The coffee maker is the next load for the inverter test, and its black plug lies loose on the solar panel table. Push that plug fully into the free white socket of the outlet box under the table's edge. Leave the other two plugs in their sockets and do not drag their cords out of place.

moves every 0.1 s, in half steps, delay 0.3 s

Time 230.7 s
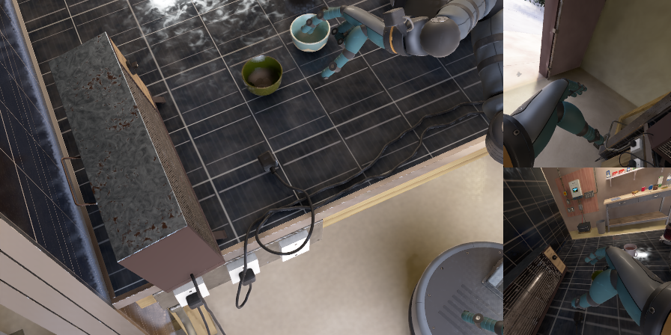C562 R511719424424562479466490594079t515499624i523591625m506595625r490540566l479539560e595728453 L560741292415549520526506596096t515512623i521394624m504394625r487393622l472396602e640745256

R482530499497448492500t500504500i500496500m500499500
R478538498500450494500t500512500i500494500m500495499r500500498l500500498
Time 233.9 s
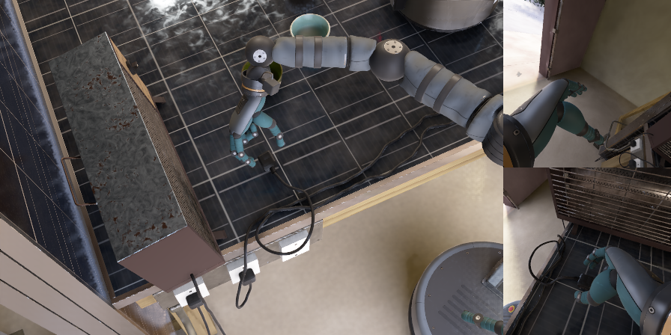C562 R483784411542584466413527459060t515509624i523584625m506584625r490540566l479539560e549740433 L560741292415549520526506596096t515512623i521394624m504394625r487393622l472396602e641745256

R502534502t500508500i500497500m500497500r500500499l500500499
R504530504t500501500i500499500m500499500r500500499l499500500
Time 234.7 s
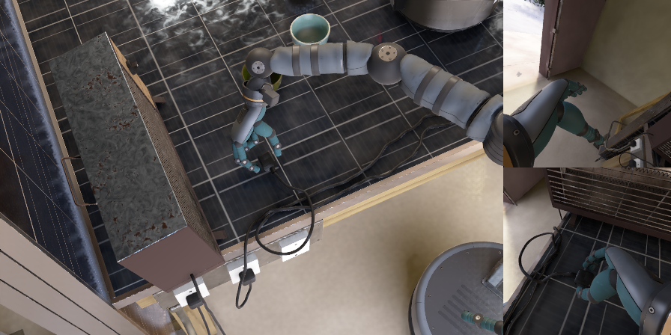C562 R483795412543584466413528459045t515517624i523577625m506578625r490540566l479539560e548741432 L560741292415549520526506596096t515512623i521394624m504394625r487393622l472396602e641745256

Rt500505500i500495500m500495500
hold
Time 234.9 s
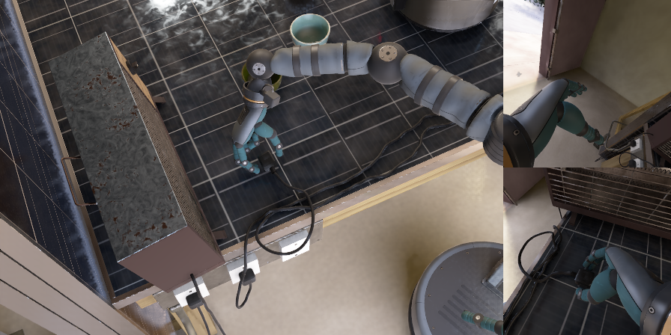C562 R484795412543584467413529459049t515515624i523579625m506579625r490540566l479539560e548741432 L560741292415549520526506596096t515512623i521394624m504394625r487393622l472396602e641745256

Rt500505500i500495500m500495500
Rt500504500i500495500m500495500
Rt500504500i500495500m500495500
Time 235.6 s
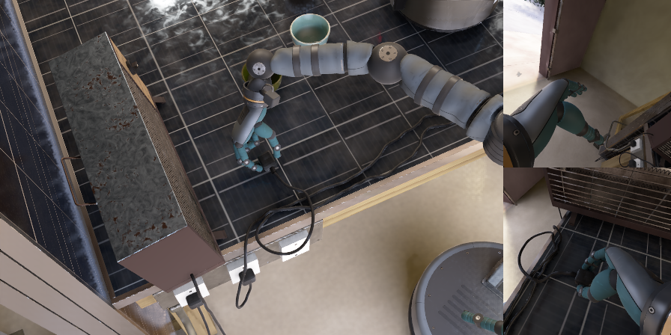C562 R484795412543584466413528459033t515522625i523570625m506571625r490540566l479539560e548741432 L560741292415549520526506596096t515512623i521394624m504394625r487393622l472396602e641745256

Rt503531490i498486496m500487495r500500497l500500497
Rt505542482i498480493m499482492
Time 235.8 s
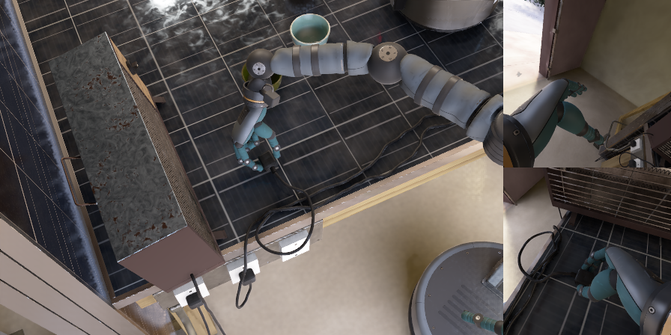C562 R484795412543584466413528459032t515522625i524569626m506569626r490540566l479539560e548741432 L560741292415549520526506596096t515512623i521394624m504394625r487393622l472396602e641745256

Rr500500497
Ri498478493m499480492r500500497l501501497
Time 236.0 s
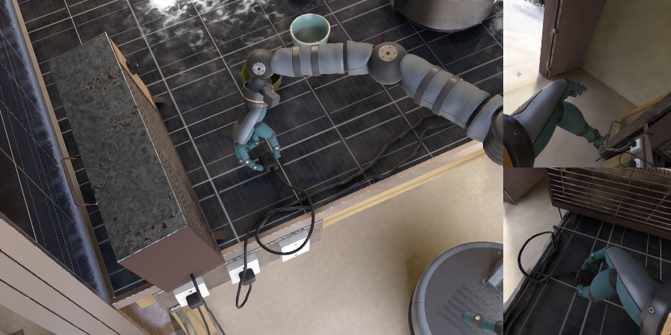C562 R484795412543584466413528459029t515524624i523568625m506568625r490540565l479539559e548741432 L560741292415549520526506596096t515512623i521394624m504394625r487393622l472396602e641745256

Rt504539483
Rr500500497
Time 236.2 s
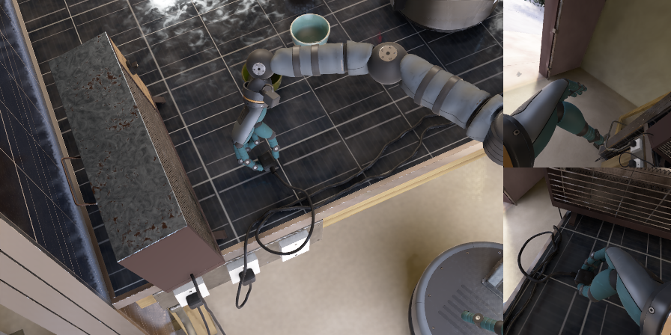C562 R484795412543584466413528459028t515525624i524568625m506568625r490540563l479539557e548741432 L560741292415549520526506596096t515512623i521394624m504394625r487393622l472396602e641745256

Rr500500497l500500498
hold
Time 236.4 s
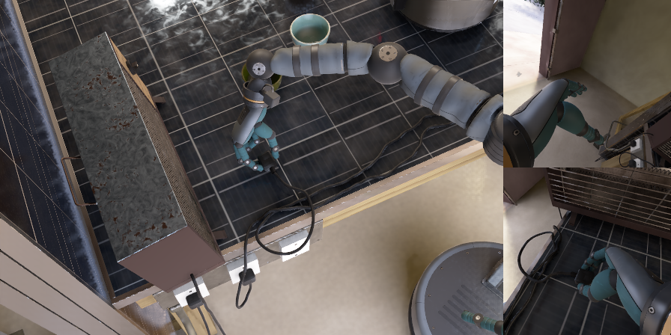C562 R484795412543584466413528459028t515526624i524568625m506568625r490540562l479540556e548741432 L560741292415549520526506596096t515512623i521394624m504394625r487393622l472396602e641745256

R504486498502500502500r500501497l500500498
R504464496504500504500
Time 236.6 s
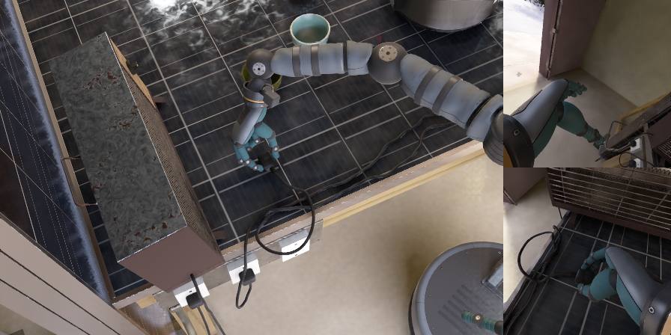C562 R484795412543584466413528459028t515526624i524568626m506568625r490540560l479540554e548741432 L560741292415549520526506596096t515512623i521394624m504394625r487393622l472396602e641745256

R505446492511498511500
R509434483524496522500r500501499l500501499
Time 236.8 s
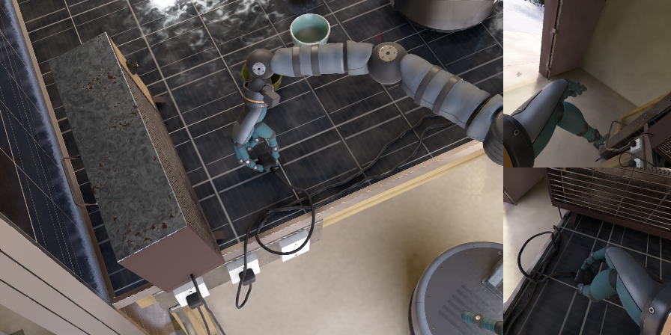C562 R484794412543584467413528459028t515526624i524568626m506568625r490540558l479540553e548741432 L560741292415549520526506596096t515512623i521394624m504394625r487393622l472396602e641745256

R508432477532496529500
R508440471537496533500
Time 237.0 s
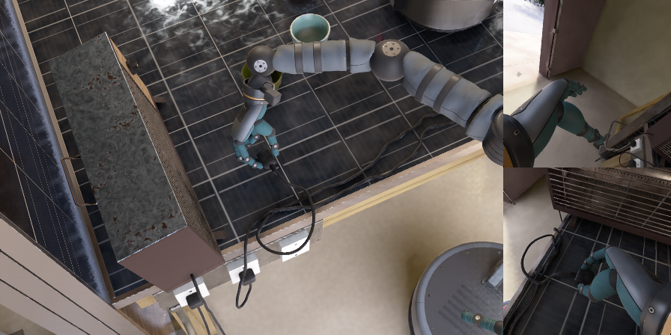C562 R484789411540587471412527460028t515526624i524568626m506568625r490541557l479540552e551740435 L560741292415549520526506596096t515512623i521394624m504394625r487393622l472396602e641745256

R507454467539496535500t505539482r499501499l500501499
R507462465539496535500
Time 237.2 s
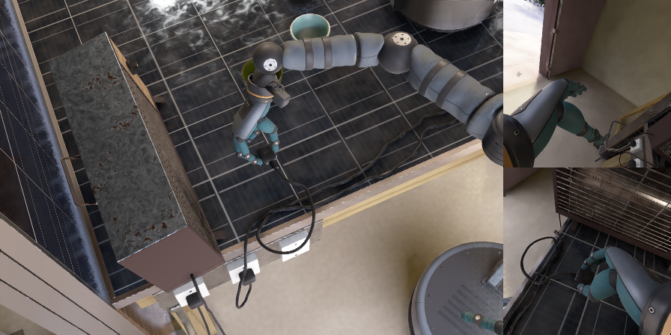C562 R484783410533592479411523461028t515526624i524568626m506568625r490541557l479540552e553740437 L560741293415549520526506596096t515512623i521394624m504394625r487393622l472396602e641745256

R509468461539496535500
R509472457539496535500
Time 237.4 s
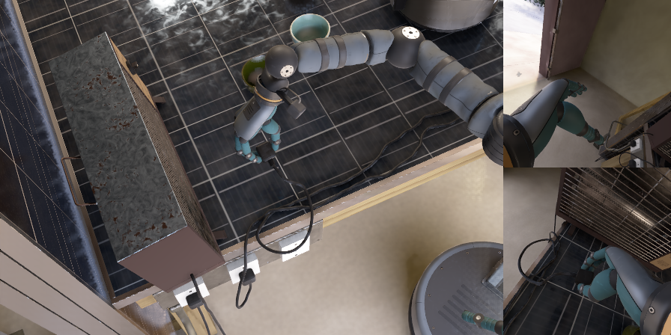C562 R484777406517599498408515463028t515526624i525568626m506568625r490542556l478541551e558739441 L560741292415549520526506596096t515512623i521394624m504394625r487393622l472396602e641745256

R508474453539498533500
R508478447541498533500
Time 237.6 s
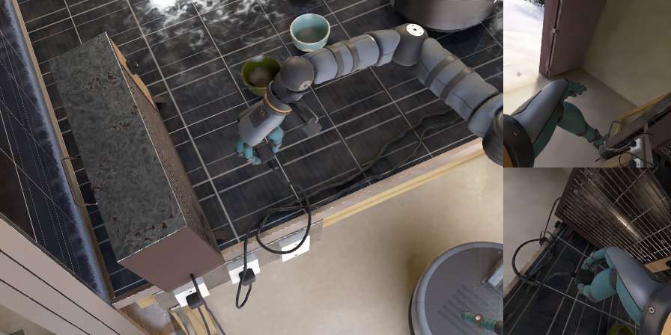C562 R484773403503599513407508464028t515526624i525568626m506569625r490542556l478542551e559739442 L560741292415549520526506596096t515512623i521394624m504394625r487393622l472396602e641745256

R509480433541496531500
R507482417540496529500
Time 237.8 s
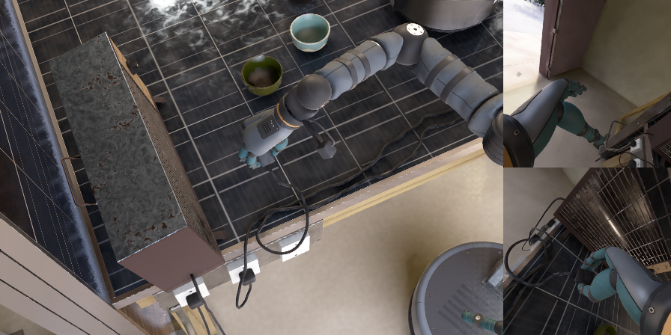C562 R484771399493597524407503464028t515526624i525568626m506569625r490542556l478542551e558739441 L560741292415549520526506596096t515512623i521394624m504394625r487393622l472396602e640745256

R509490407538496523500e427504418
R510500401531496514500e430500405 Le500496500
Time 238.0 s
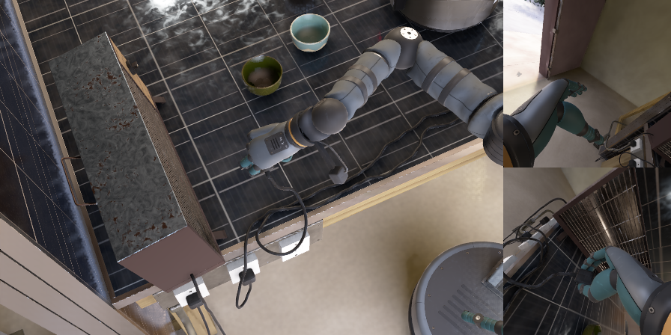C562 R484768391479588542408496462028t515526624i525568626m506569625r490542556l478542551e552738436 L560741292415549520526506596096t515512623i521394624m504394625r487393622l472396602e640745256

R512516403527494506500t506539483i496478492m499479491r500501500
R513530409520494500500
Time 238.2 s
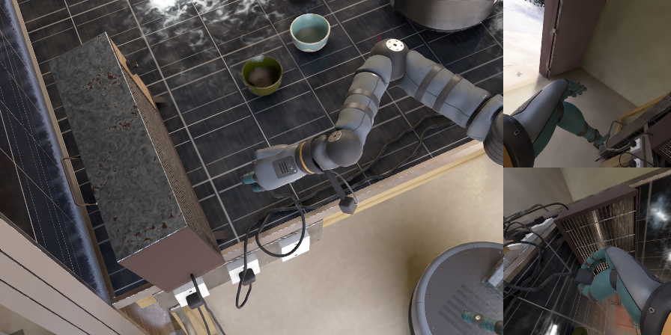C562 R484766384472581551408493460028t515526624i525568626m506569625r490542556l478542551e548739432 L560741292415549520526506596096t515512623i521394624m504394625r487393622l472396602e640745256

R518550420516496497500
R523568434512498497500
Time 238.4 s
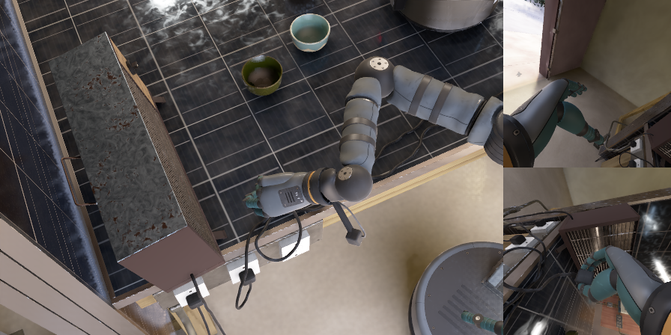C562 R485768370467572561410495457028t515526624i524568626m507569625r490542556l478542551e537739417 L560741292415549520526506596096t515512623i521394624m504394625r487393622l472396602e641745256

R524582452510500499500
R525590468508500501500e492530450
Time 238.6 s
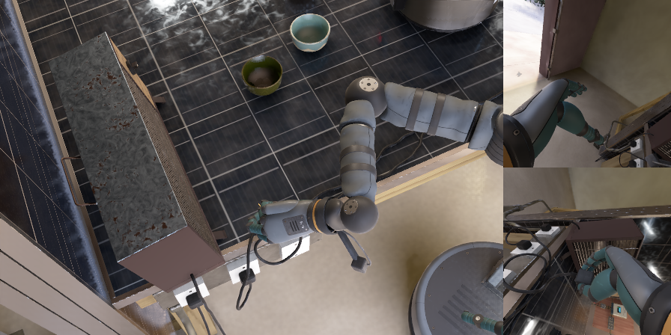C562 R487773361467568565410499456028t515526624i523568626m507568625r490543556l478542551e534741407 L560741292415549520526506596096t515512623i521394624m504394625r487393622l472396602e640745256

R526594480506502502500
R527594488506502504500
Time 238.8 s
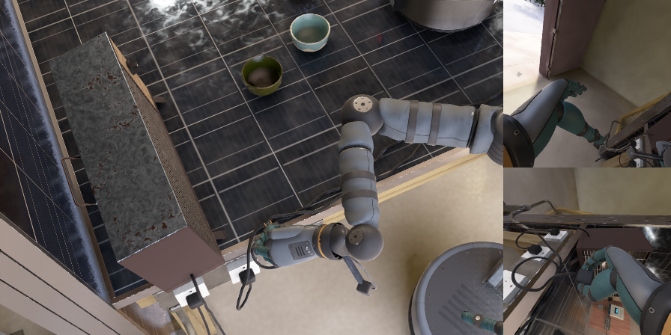C562 R489780357468566567410501456028t515526624i523568626m507568625r490543556l478542551e533743403 L560741292415549520526506596096t515512623i521394624m504394625r487393622l472396602e640745256

R526596496508502503500
R526594502506502504500
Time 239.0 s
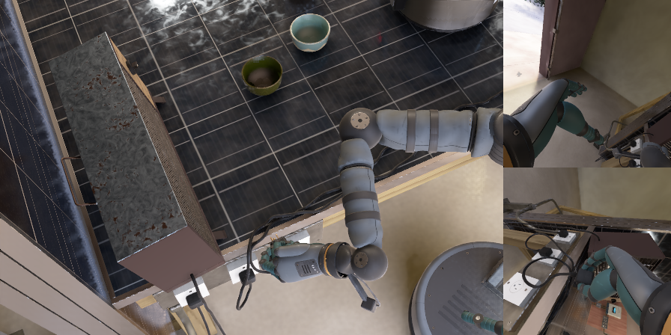C562 R492793353468563570410502457028t516526624i523568626m507568625r490543556l478542551e532748396 L560741292415549520526506596096t515512623i521394624m504394625r487393622l472396602e640745256

R527596510506504505500
R525596516506504505500e512546473
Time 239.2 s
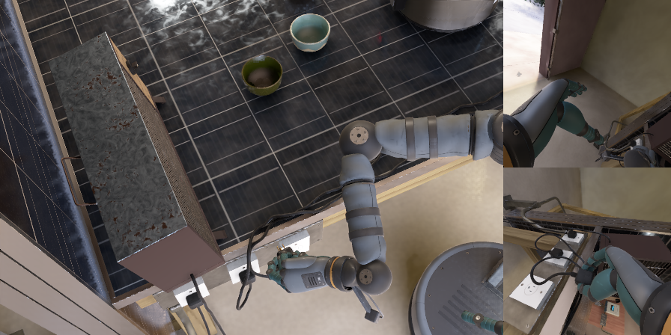C562 R494801353468561572410502457028t516526624i523568626m507568625r490543556l478542551e532751394 L560741292415549520526506596096t515512623i521394624m504394625r487393622l472396602e640745256

R522588520504502504500e512540479
R516574525504502504500
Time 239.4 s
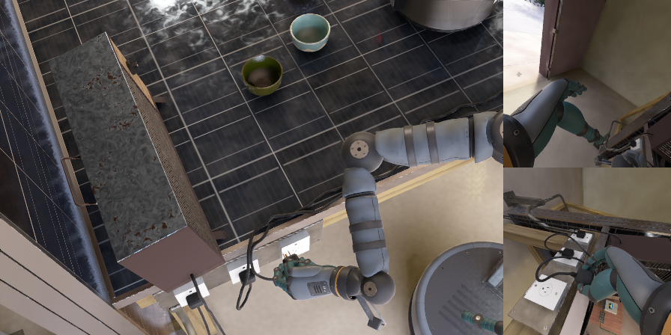C562 R497812353468559574409502459028t516526624i523568626m507568625r490543556l478542551e533756391 L560741292415549520526506596096t515512623i521394624m504394625r487393622l472396602e640745256

R512558529
R510542527502502502500
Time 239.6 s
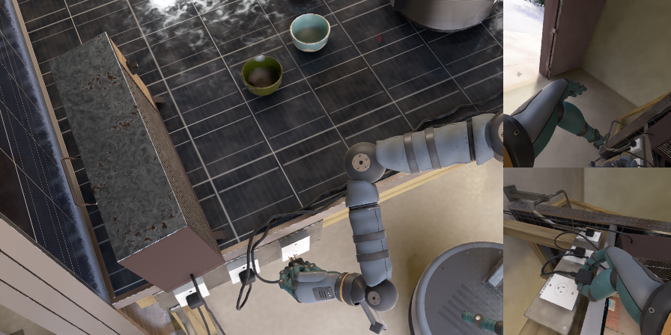C562 R499822355468556576408501460028t517525624i523568626m506568625r490543556l478542551e534761388 L560741292415549520526506596096t515512623i521394624m504394625r487393622l472396602e640745256

R506524520
R503508508t501540483m499482492
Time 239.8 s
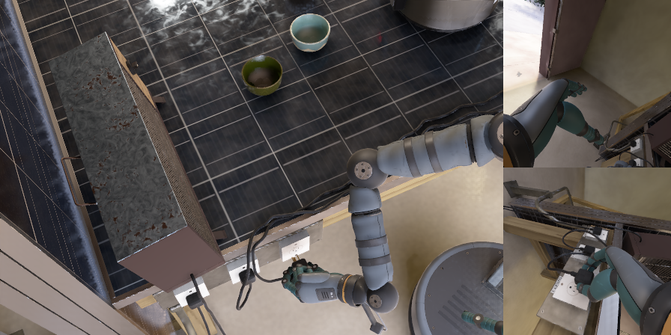C562 R501830358467554578408501461027t518525624i523568626m506567625r490543556l478542551e536766387 L560741292415549520526506596096t515512623i521394624m504394625r487393622l472396602e640745256

R500500504
hold
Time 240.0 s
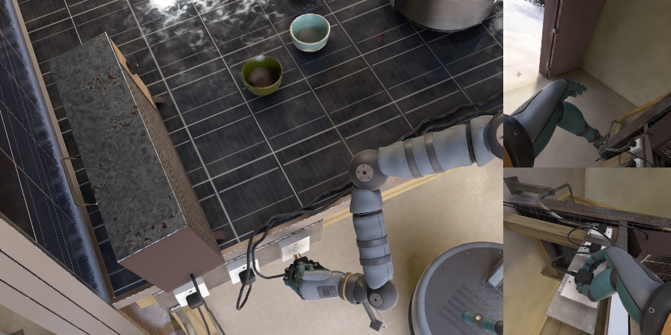C562 R501834361468553578408500461027t519525624i523568626m506567625r490543556l478542551e537768388 L560741292415549520526506596096t515512623i521394624m504394625r487393622l472396602e640745256

hold
Rt500540483
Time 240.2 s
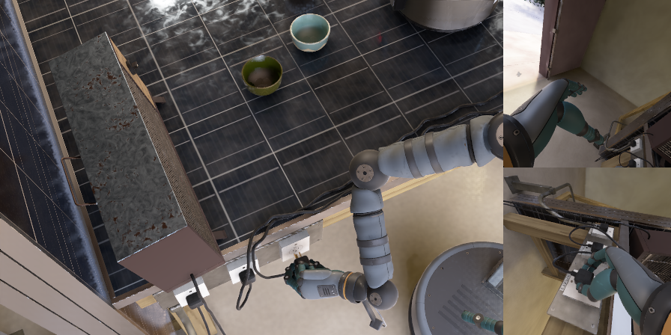C562 R501835362468553578408500461027t519525624i523568626m506567625r490543556l478542551e537769388 L560741292415549520526506596096t515512623i521394624m504394625r487393622l472396602e640745256

hold
hold
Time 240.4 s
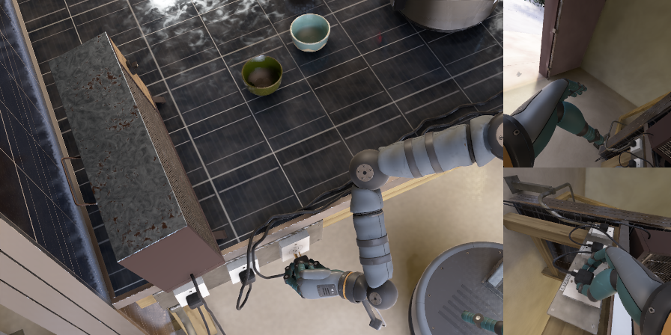C562 R501835362468553578408500461027t518525624i522568626m506567625r490543556l478542551e537769388 L560741292415549520526506596096t515512623i521394624m504394625r487393622l472396602e640745256

hold
R502496504500500496500
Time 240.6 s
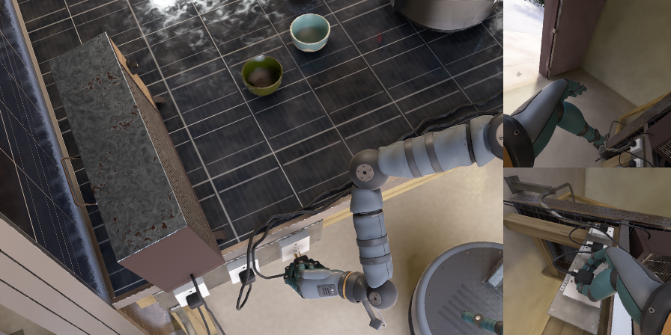C562 R501835362468553578408500461027t518525624i522568626m506567625r490543556l478542551e537769388 L560741292415549520526506596096t515512623i521394624m504394625r487393622l472396602e640745256

R504492506499500492500t500540483
R506492505499502490500
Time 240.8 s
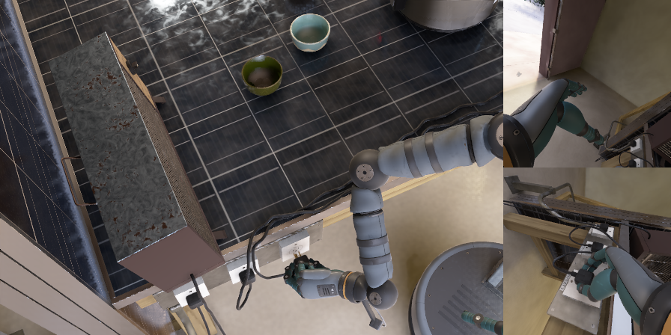C562 R501835362468553578408500461028t517525624i522568625m506567625r490543556l478542551e537769388 L560741292415549520526506596096t515512623i521394624m504394625r487393622l472396602e640745256

R504492506501502492500
R503494508
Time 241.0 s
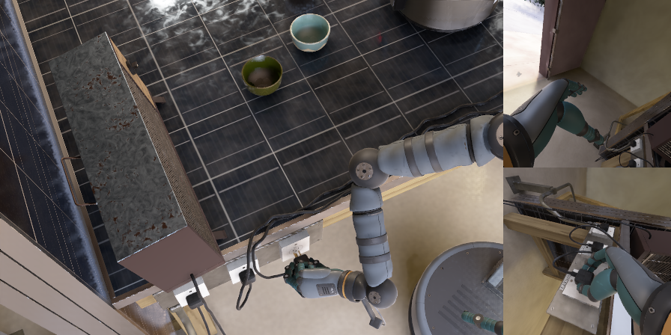C562 R502834362469554578408503461028t517525624i522568625m506567625r490543556l478542551e536768390 L560741292415549520526506596096t515512623i521394624m504394625r487393622l472396602e640745256

R501498508500500498500
R498500506
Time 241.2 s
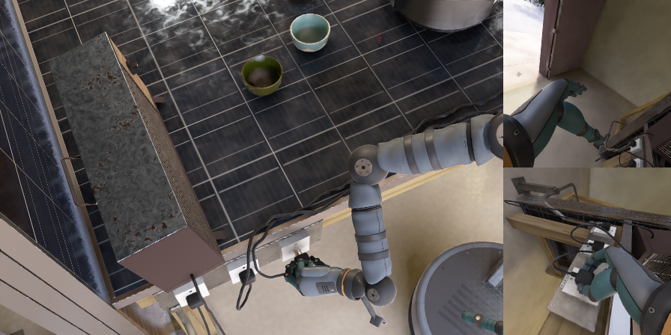C562 R502834363471555578408505462028t516525624i522568625m506567625r490543556l478542551e536767390 L560741292415549520526506596096t515512623i521394624m504394625r487393622l472396602e640745256

R498500506
R496500506
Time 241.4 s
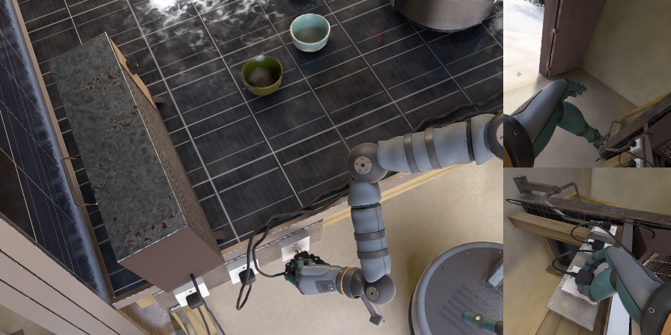C562 R502833364472555578408506462028t516525624i522568625m506567625r490543556l478542551e536766391 L560741292415549520526506596096t515512623i521394624m504394625r487393622l472396602e640745256

R496500506
R497500508
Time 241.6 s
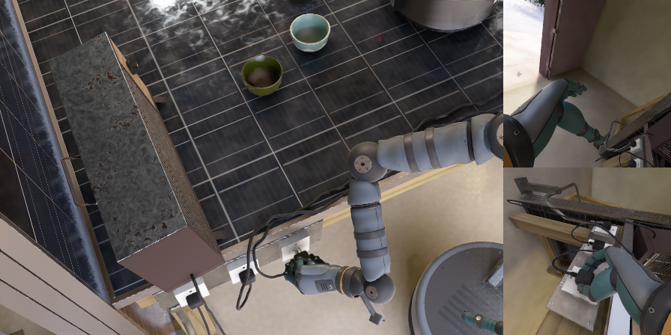C562 R502833364472556578408507462028t516525624i522568625m506567625r490543556l478542551e536766392 L560741292415549520526506596096t515512623i521394624m504394625r487393622l472396602e640745256

R497500508
R497500510
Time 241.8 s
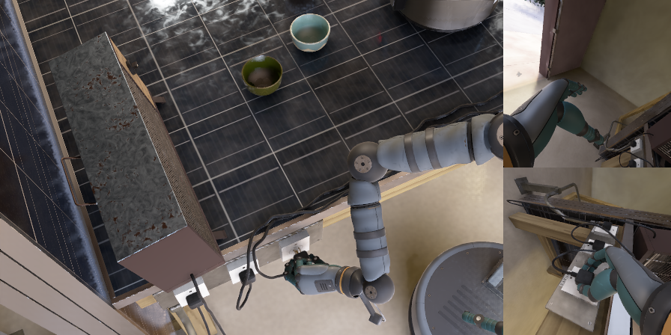C562 R502833364472556578408507462028t516525624i523568625m506567625r490543556l478542551e536766392 L560741292415549520526506596096t515512623i521394624m504394625r487393622l472396602e640745256

R497500512t500540483
R499500514
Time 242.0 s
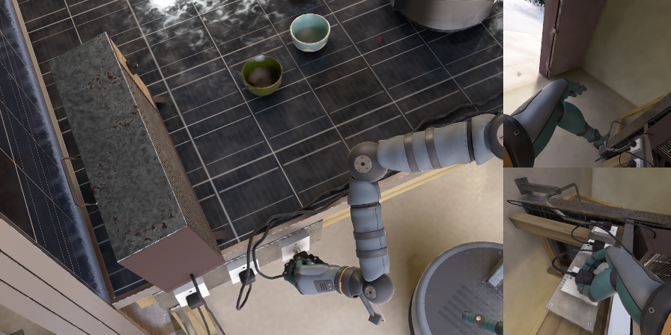C562 R501833364472556578408507462028t516525624i523568625m506567625r490543556l478542551e536766392 L560741292415549520526506596096t515512623i521394624m504394625r487393622l472396602e640745256

hold
hold
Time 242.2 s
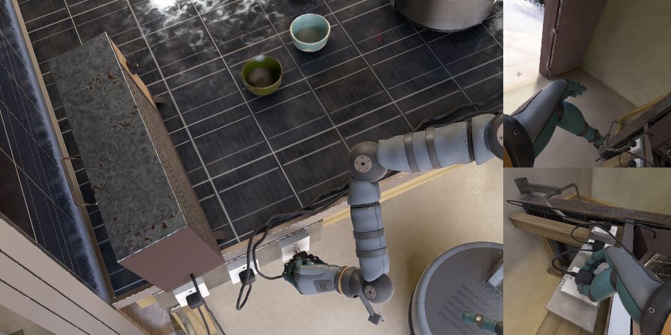C562 R501833364472556578408507462028t516525624i523568625m506567625r490543556l478542551e536766392 L560741292415549520526506596096t515512623i521394624m504394625r487393622l472396602e640745256

R502502506502502502500
R506502502502502504500
